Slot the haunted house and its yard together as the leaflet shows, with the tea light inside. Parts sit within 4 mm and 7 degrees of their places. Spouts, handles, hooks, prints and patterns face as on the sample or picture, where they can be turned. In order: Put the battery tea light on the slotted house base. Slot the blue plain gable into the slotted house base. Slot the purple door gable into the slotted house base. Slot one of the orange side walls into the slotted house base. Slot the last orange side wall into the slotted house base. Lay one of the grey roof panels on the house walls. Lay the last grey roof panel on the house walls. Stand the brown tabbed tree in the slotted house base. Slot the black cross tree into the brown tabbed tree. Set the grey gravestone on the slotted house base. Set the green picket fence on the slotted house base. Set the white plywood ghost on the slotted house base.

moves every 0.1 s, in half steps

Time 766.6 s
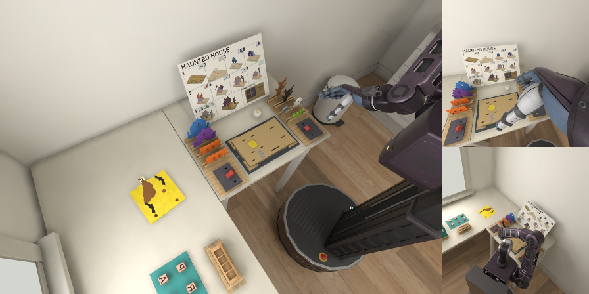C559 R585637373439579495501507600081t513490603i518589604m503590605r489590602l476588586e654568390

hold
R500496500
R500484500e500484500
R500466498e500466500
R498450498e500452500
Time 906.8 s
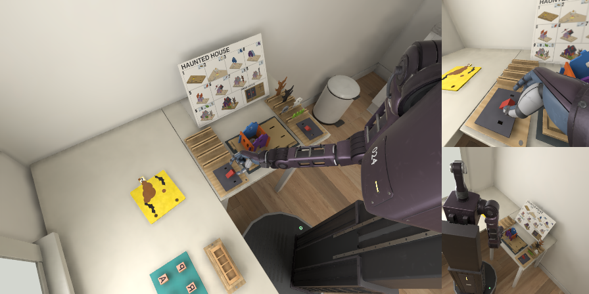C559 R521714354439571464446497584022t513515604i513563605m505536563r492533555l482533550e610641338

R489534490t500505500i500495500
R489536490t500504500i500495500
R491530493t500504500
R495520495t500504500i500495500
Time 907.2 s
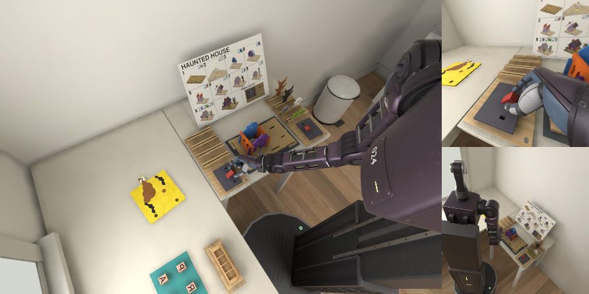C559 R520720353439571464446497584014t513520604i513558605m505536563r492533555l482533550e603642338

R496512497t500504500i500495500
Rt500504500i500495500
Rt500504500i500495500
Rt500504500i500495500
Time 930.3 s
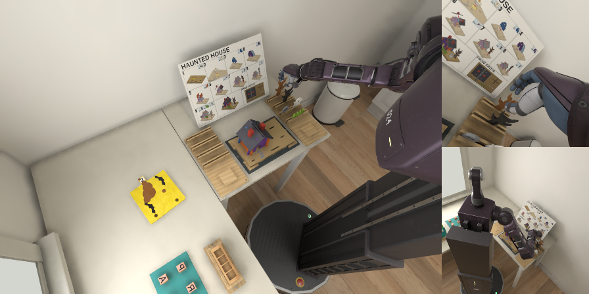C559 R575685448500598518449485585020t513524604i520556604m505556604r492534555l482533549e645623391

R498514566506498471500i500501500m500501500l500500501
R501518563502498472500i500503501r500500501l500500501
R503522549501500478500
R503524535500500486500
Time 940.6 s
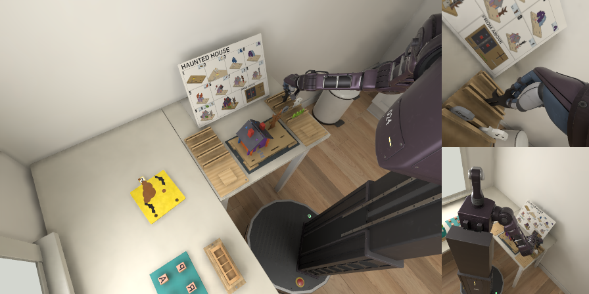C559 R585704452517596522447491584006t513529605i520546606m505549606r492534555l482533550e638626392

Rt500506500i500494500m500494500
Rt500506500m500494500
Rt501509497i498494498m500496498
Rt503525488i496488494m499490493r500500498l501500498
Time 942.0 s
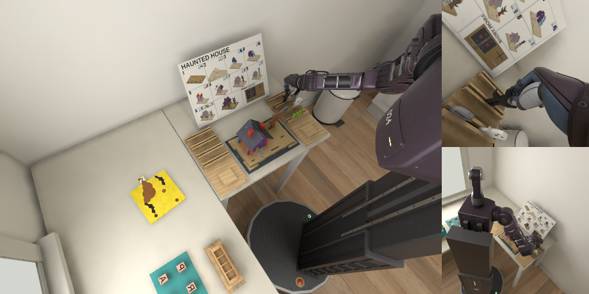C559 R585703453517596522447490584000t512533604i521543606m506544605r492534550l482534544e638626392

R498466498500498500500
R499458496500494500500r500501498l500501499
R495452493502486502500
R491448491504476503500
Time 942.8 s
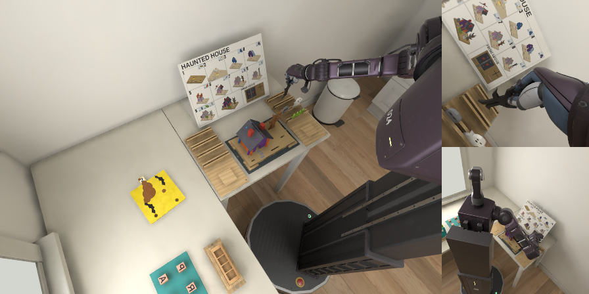C559 R581686449507595529426485566000t512533604i521543606m506544605r492536547l482535543e650614398

R466468469506458503500e512462526
R465472464506458503500e507468523
R465472462506458501500e504466525
R465472462506458501500e500466526
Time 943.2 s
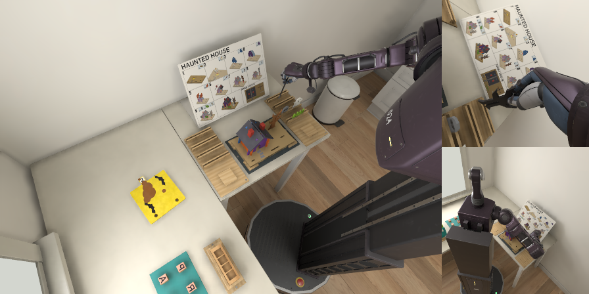C559 R575681444497594533412482545000t512533604i521543606m506544605r492536547l482535543e652607403

R470472461506458499500
R472472459504458499500
R476474456503458496500
R481474455501460496500
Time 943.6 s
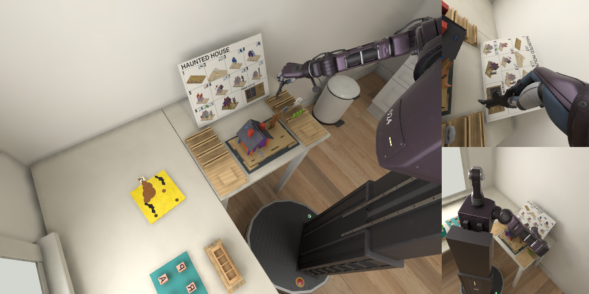C559 R569675435488593534403482515000t512533604i521543606m506544605r492536547l482535543e651600409

R485474453501460496500t508539475
R489472452501460496500
R491472450499460494500
R495474451499460494500
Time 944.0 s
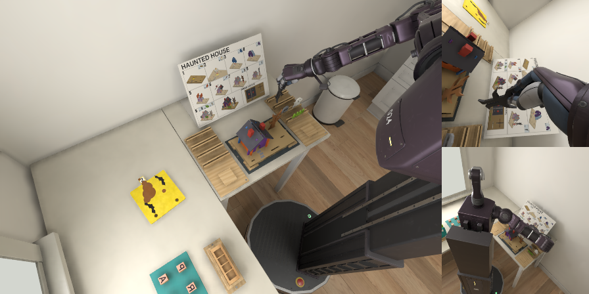C559 R567670426482594530402485488000t513533604i521543606m506544605r492536547l482535543e649590415

R496478449497460493500
R498484447497460493500
R498496447495460493500
R496514457495462493500
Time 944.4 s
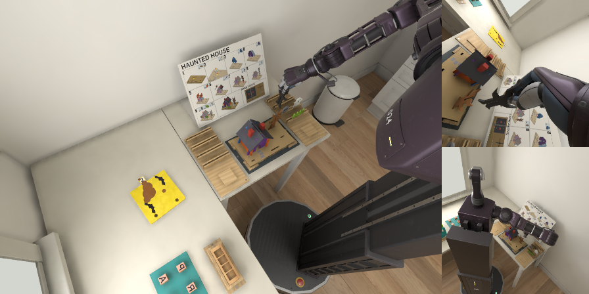C559 R566667416479595523408489463000t513533604i521543606m506544605r492536547l482535543e644581421

R497526469495468493500
R498530484497476495500
R499526492498484498500
R499518496
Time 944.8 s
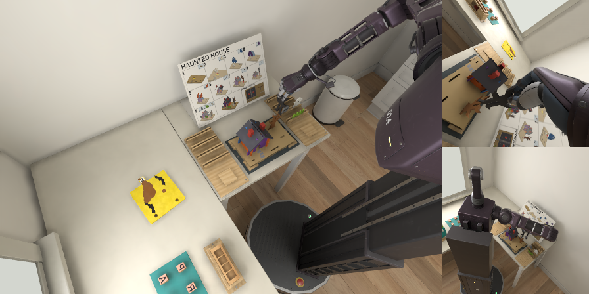C559 R566672412478596517416490447000t513533604i521543606m506544605r492536547l482535543e637582423

R498510498
hold
hold
hold
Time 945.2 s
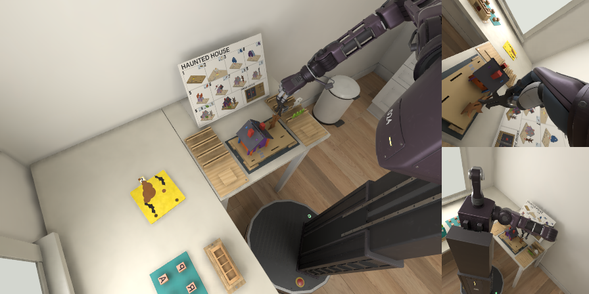C559 R566674412478596517416490446000t513533604i521543606m506544605r492536547l482535543e637583423

R498504500498504502500
R498512500495506503500
R500526500
R500538500500502502500
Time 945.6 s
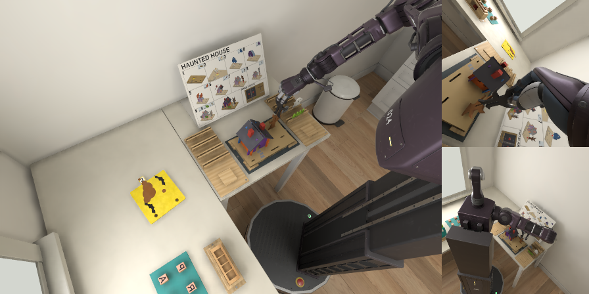C559 R566677412477596515415488449000t513533604i521543606m506544605r492536547l482535543e638586422

R498544498
R500548498
R498544498
R500538498
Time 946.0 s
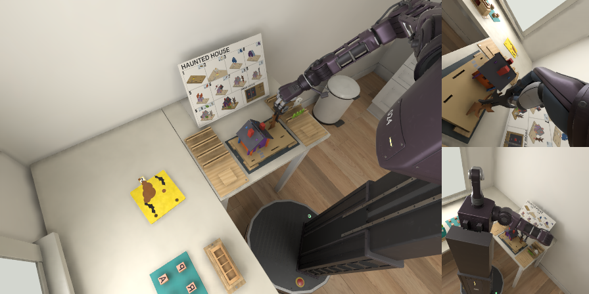C559 R566685412476596516415488449000t513533604i521543606m506544605r492536547l482535543e637594419

R500524498
hold
hold
hold
R498508500
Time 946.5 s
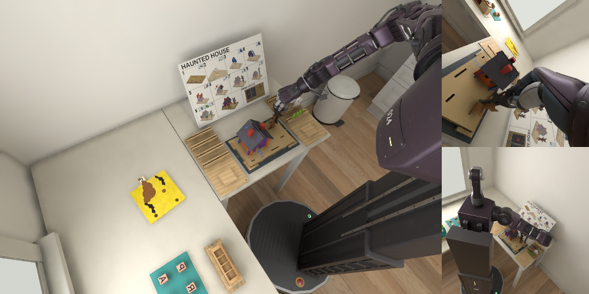C559 R566687412477596516415488449000t513533604i521543606m506544605r492536547l482535543e637596418

R498516500500500498500
R498524498
R498526498498502498500
R498526498
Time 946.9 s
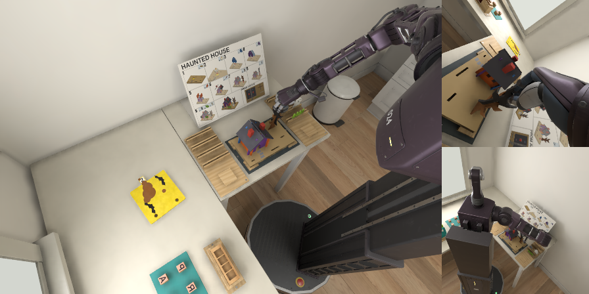C559 R566690412477596515415488449000t513533604i521543606m506544605r492536547l482535543e636599417

R498524500500500498500
R500520500
R500514500
R500508498
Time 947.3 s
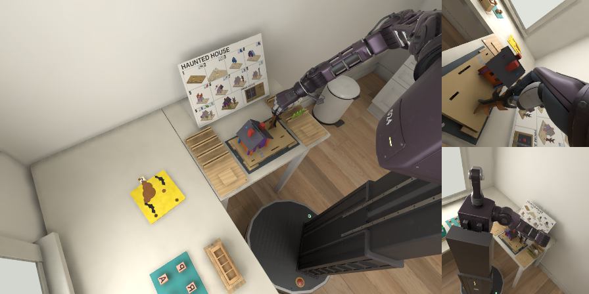C559 R566693412478596515415489449000t513533604i521543606m506544605r492536547l482535543e635601416

hold
hold
hold
Rt504522491i496488495m499490495
R498498500t500499500i500499500m500499500
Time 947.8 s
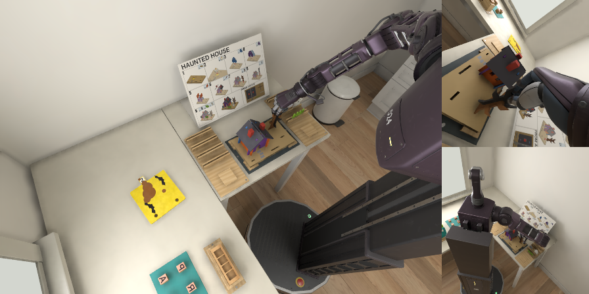C559 R566694412478596516415489449000t513532604i521543606m506544605r492536547l482535543e635602416

R498496500t500498500i500502500m500502500
R498492500t500497500i500504500m499504500
R500484498t500492499i500514500m500510499r500500501l500500501
R500478498498500498500t500487499i499519498m499514499r500498505l500498504
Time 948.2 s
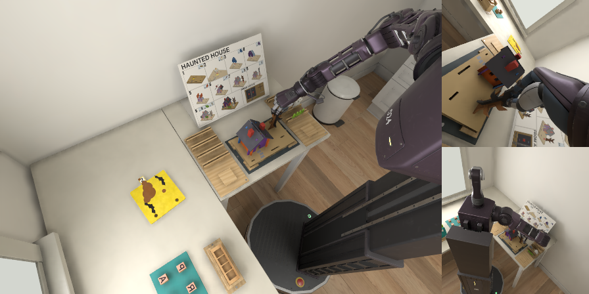C559 R566692412478596516415489449008t513527605i521547607m506549605r492536547l482535543e635600417

R502478498495498493500t500491500i499516499m499511500r500499504l500499503
R503482505492496489500t500496500i499506499m499505500r500498504l500498504
R509488509487496482500r500500504l500500502
R512494512483496477500i500498500
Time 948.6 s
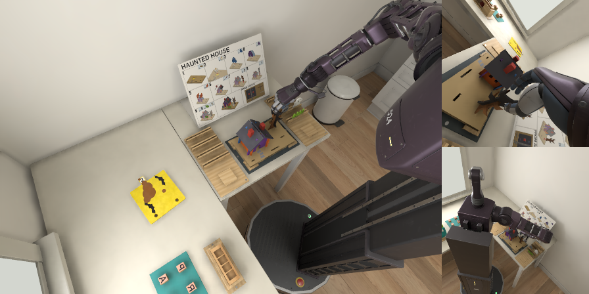C559 R567689413485598510415492448029t513519604i520560605m505559605r492534552l482533547e631594421

R512498512483496477500r500500503l500500501
R511502510487496480500l501499502
R509504507490496486500l501499502
R506506503493498491500
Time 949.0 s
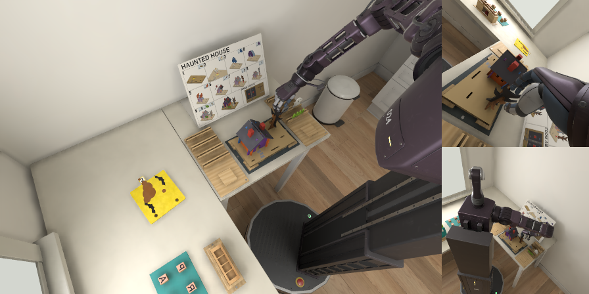C559 R569689415497600500416498447028t513519604i520560605m505559605r492534555l482533549e625590424

R502514498l500500501
R500520498
R500524498
R500526498m500501501
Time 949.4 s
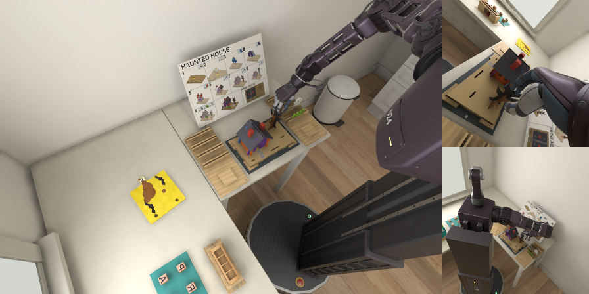C559 R570692415499600499416498446027t513519604i520559605m505558604r492534555l482533550e623593424

R500526498
R500522498
R500518498
R500516498i501499500
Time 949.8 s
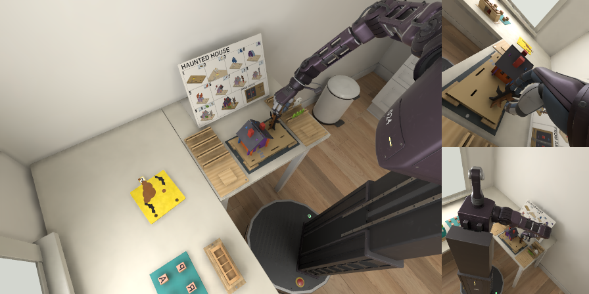C559 R570696415499600499416498446028t513519604i520560605m505559605r492534555l482533550e623596422

R500514498m500502502
R500510498
hold
Rm500503502
